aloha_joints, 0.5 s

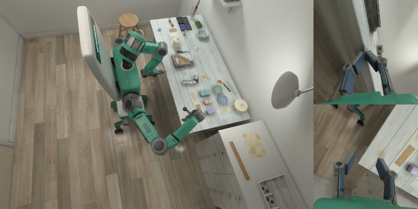R joints 127 75 62 105 116 93 -80, 417 -447 233, -9 25 -97, 94 35 0, 50. L joints 94 -15 15 126 19 114 -93, 423 157 3, 98 -1 -17, 17 0 98, 1. Torso joints 241. Base. Camera 4 -739 1441, 16 35 -92, 97 -25 7
[1.638, -0.256, 0.255, 2.195, 0.324, 1.996, -1.629, 0.01, 2.225, 1.302, 1.088, 1.841, 2.027, 1.630, -1.395, 0.43, 0.241, 0.000, 0.000, 0.000]

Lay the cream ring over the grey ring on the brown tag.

[1.787, -0.238, 0.299, 2.286, 0.341, 1.944, -1.640, 0.00, 2.224, 1.302, 1.088, 1.841, 2.027, 1.629, -1.395, 0.43, 0.241, 0.000, 0.000, 0.000]
